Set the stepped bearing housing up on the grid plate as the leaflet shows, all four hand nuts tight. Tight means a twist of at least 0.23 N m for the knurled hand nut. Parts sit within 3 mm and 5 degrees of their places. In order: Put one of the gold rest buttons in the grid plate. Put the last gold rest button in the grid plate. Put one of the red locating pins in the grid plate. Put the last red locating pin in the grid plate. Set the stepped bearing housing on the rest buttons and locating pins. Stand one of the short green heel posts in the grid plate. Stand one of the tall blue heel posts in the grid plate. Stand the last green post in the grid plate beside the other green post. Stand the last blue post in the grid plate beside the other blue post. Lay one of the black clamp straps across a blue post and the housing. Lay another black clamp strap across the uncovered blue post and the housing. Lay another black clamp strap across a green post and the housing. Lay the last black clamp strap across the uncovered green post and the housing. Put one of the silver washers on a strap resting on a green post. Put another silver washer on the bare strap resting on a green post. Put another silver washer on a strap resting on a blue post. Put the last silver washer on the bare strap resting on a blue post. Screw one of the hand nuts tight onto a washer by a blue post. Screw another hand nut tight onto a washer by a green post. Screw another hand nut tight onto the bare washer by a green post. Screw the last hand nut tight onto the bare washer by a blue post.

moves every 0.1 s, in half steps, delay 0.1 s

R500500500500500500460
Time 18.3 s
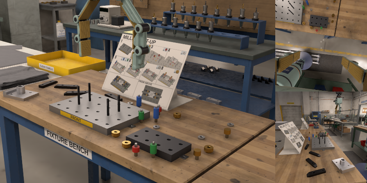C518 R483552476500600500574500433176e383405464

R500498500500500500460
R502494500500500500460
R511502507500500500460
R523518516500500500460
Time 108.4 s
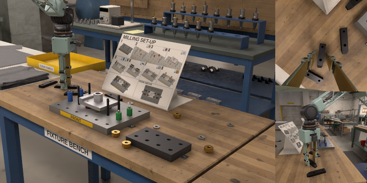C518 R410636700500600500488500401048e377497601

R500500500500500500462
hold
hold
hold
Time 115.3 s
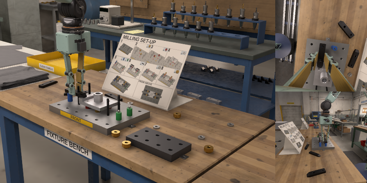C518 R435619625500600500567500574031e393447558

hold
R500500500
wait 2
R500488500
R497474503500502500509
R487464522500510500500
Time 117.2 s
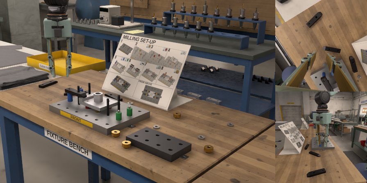C518 R411611668500600499599500514049e376460579

R452506581502538500500
R452508583504538499500
R452510581504536499500
R450514583504536501500
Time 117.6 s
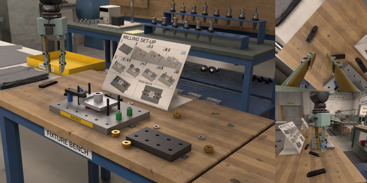C518 R400612686500600498599499486049e370471589

R454524584504536501500
R455532578504534501500
R459540570504530499500
R471548553504522499500
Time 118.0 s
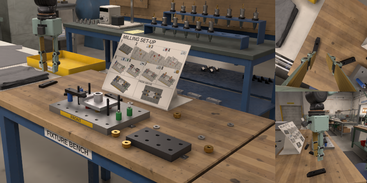C518 R390616703500600498592499460049e365486599

R482550531504512501500
R495540511504506501500
R501526504
R500512500
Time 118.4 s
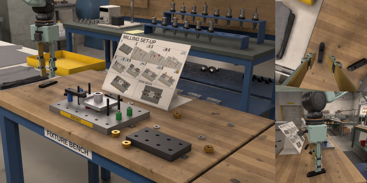C518 R386626711500600498586499449049e362498605

hold
hold
hold
hold
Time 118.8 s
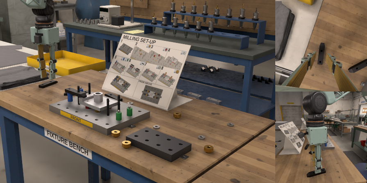C518 R386627711500600499586500449049e362498605

hold
hold
R502510500
R502520500500498500500
R502534500
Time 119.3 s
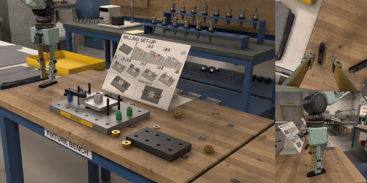C518 R386629711500600500586500450049e362498605

R502536500
R501530502
R500520500
hold
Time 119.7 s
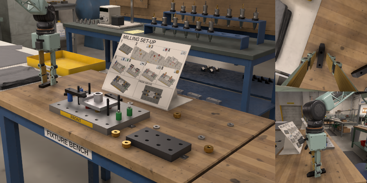C518 R386635711500600499587500450049e363502607

hold
hold
R500500500500500500460
R500502500500500500460
R500500500500500500460
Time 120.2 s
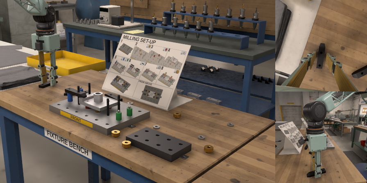C518 R386636711500600500587500450049e363502607

R500500500
R500500500500500500463
hold
hold
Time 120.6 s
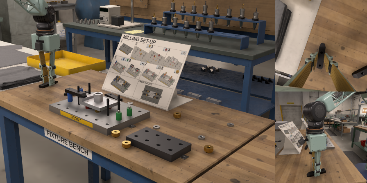C518 R386636711500600500587500450028e363502607

hold
R500488500
R502472500
R503444497500502500500
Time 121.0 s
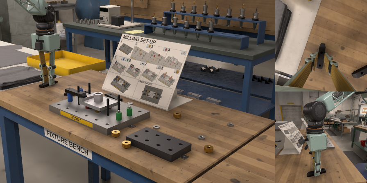C518 R386635711500600500587500450027e363502607

R508420492500506500500
R517404479500514500500
R526404467500522502500
R535418455498530501500
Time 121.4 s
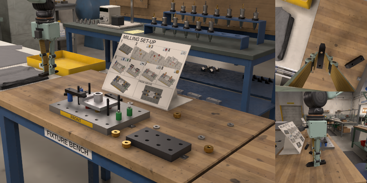C518 R389618708501600501583500444027e363491602

R541432450498534501500
R543448448498536501500
R543460447496536501500
R543470447496536499500
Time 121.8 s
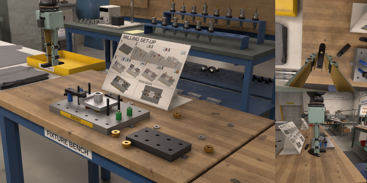C518 R397605697500600501566501425027e367476593

R541478446496536499500
R543480447498536500500
R543484447498536500500
R543488447498536501500
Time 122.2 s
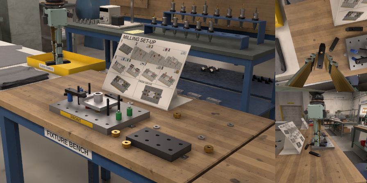C518 R406601686500600501543501410027e372467585

R541492446498536501500
R541494446498536500500
R543496447498536500500
R543498447498536500500
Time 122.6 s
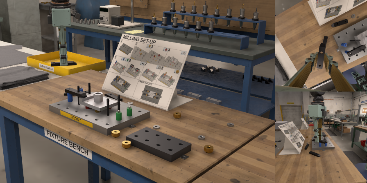C518 R415600674500600501517501402027e377460578

R543498447498536500500
R541498446498536500500
R543498447498536500500
R543498447498536500500
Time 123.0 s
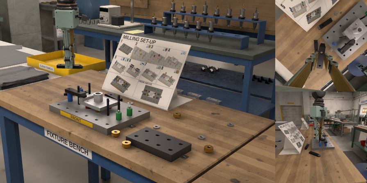C518 R423600664500600501493501400027e382455571

R541500446498536501500
R541500446498536500500
R543500447498536500500
R543502448498536500500
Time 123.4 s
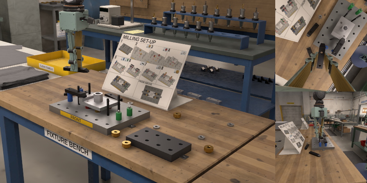C518 R434600651500600501463501407027e387451565

R543506448498536500500
R538508451498532500500
R535508457498530500500
R527510463498524500500
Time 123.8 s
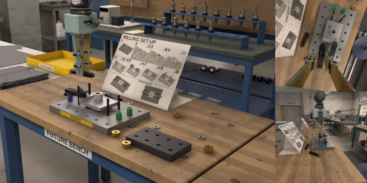C518 R442602641500600501441500419027e392448560

R520514474498516500500
R511514486499508498500
R505514495498504500500
hold
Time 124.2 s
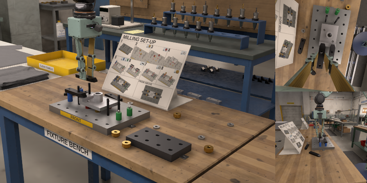C518 R446605636500600500433500426027e395448558

hold
hold
hold
hold
hold
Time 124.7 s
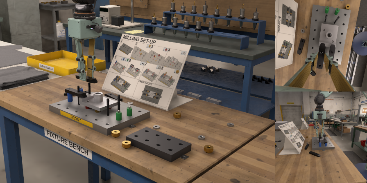C518 R446606636500600500432500426027e395449558

hold
R500504500
R500512500
R500518500
R498520500
R498524500
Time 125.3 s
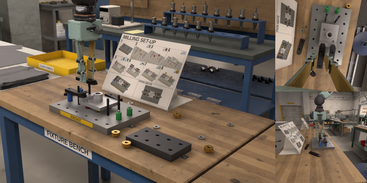C518 R446609636500600500432499426027e396450559

R500528500
R500530500
R500530500
R500524500
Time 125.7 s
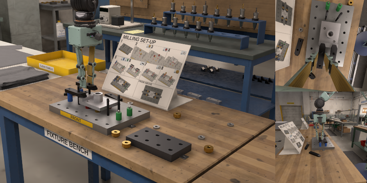C518 R446614636500600499432499426027e397453561

R500516500
hold
R500502500
hold
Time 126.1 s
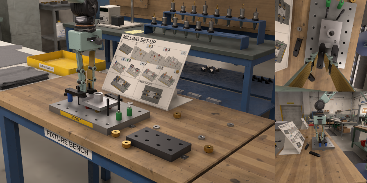C518 R446619636500600500432500426027e398455563

hold
R500504500500500500512
hold
hold
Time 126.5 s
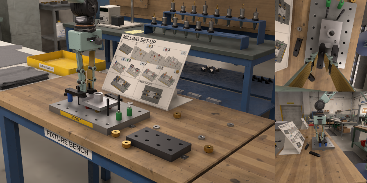C518 R446619636500600500432500426027e398455563

hold
hold
R500498500
hold
hold
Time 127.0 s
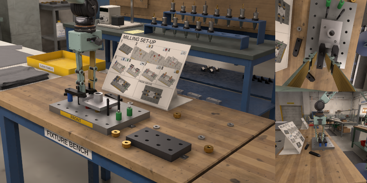C518 R446619636500600500432500426040e398455563

R500488500
R499476504500498500500
R492466515500490500500
R485468527500482500509
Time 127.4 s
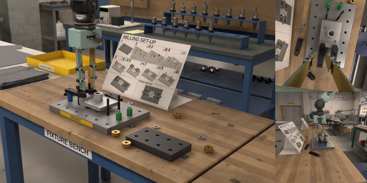C518 R446615636500600500433500425040e398454562

R480480541500474500500
R476490550500468500500
R473500555500464500500
R473500553500466500500
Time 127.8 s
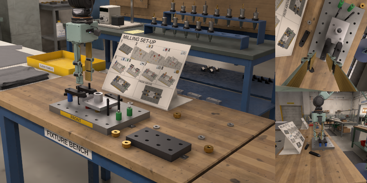C518 R441612646500600500450500413049e394454565

R475500554502466500500
R473502555502464500500
R473504555502464500500
R473506553502466500500
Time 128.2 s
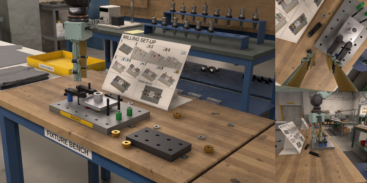C518 R436612657500600499475499403049e391459571

R475512554502466500500
R475522554502466500500
R476534550502468499500
R477546544502472499500
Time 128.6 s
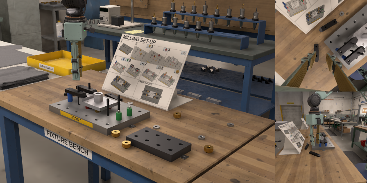C518 R430615669500600499500499400049e388467578

R487552530502482500500
R492550515502490500500
R497536505
R500522502
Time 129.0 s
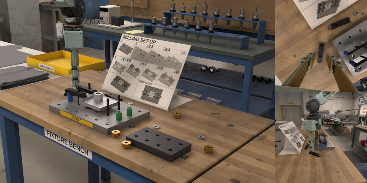C518 R428624674500600498513498401049e387476585

R502510500
hold
hold
hold
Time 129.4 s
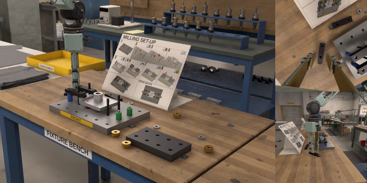C518 R428627674500600499513499401049e387477586

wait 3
R500510500
R500522498
R500534498
R500538500
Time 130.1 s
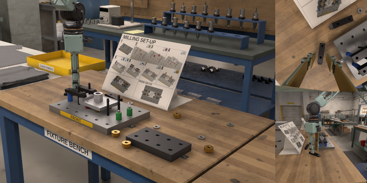C518 R428629674500600499513499401049e388478586

R500532500
R500522500
hold
hold
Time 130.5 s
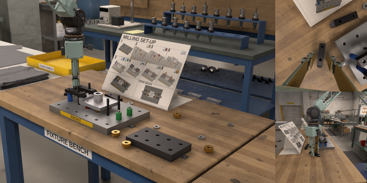C518 R428636674500600499513499401049e389481588

R500500500
R500500500502500500460
R500500500500500500460
R500500500500500500460
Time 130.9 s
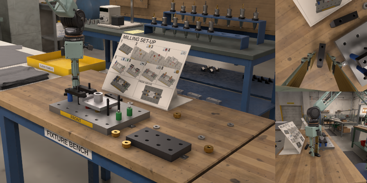C518 R428636674500600500513500401049e389481588

hold
R500500500500500500462
hold
hold
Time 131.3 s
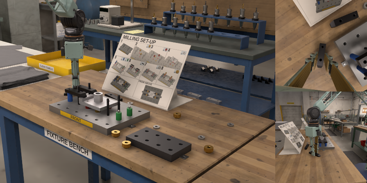C518 R428636674500600500513500401028e389481588

hold
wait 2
R500486500
R500472500
R503444495500502500500
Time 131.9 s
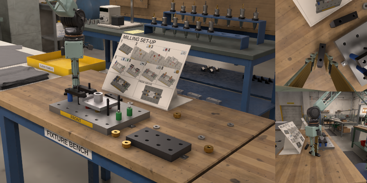C518 R428635674500600500513500401027e389481588

R507424487500504500500
R515410471500508500500
R525412456500512500500
R535424438498518501500
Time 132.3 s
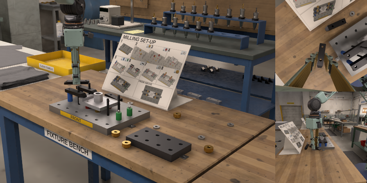C518 R429621671501600501509501400027e387471582

R542438426498522501500
R548452419498524501500
R549462413498524501500
R552474411496526501500
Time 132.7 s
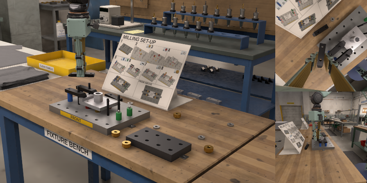C518 R439607654501600502492502400027e390457569

R552484410496526501500
R553490408496526501500
R553494408496526501500
R553496408496528499500
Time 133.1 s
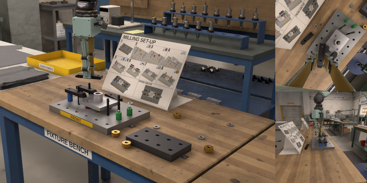C518 R448604637500600501475501403027e396449557

R553498408496528499500
R550500409498526500500
R552502410498526500500
R552502410498526500500
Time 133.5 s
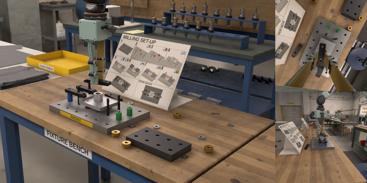C518 R460604615500600501454501411027e402443547

R550502409496526499500
R547506414496524499500
R542506426496522499500
R534512442496518499500
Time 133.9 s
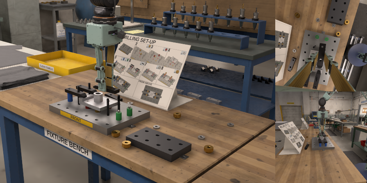C518 R470605596500600501438501421027e409440536

R524514460498512500500
R511516480
R504512493
R500508500
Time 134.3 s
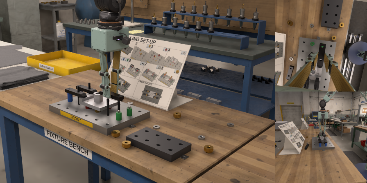C518 R475609589499600501433500426027e413441532

R500502500498500500500
hold
hold
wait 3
R498504500
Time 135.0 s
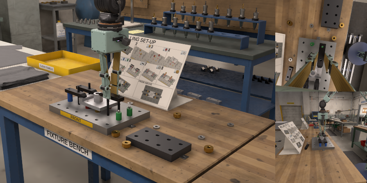C518 R475610589500600500433500426027e413441533

R498510500
R500516500
R500518500
R500524500
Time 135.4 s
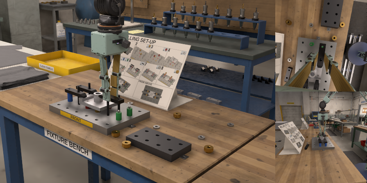C518 R475612589500600500433500426027e414443534

R500530500
R500532500
R500530500
R500522500
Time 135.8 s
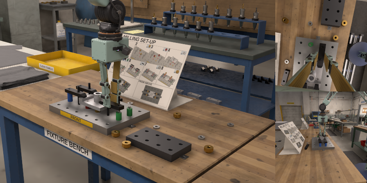C518 R475619589499600500433499426027e417446536

R500514500
R498504500
hold
R500500500
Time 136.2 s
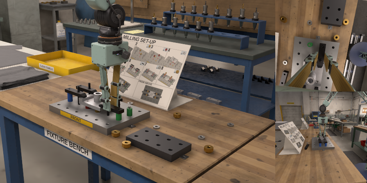C518 R475622589500600500433500426027e418448537

hold
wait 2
R500502500500502500512
hold
R500502500500500500500
